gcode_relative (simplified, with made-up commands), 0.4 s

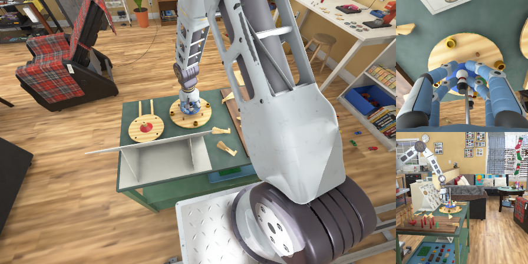R 789 86 99, 11 -5 -99, 26 97 -2, 12, tips 18 -14 146, 18 14 147, -18 15 147, -18 -15 146. Base. Camera 230 174 703, 55 -13 -82, -22 -98 0

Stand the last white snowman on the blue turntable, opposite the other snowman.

G91 G1 X0.2 Y0.1 Z-2.1 A0.0 B0.0 C0.0 S12.6
M100 (middle) 0.0 -1.0 0.0
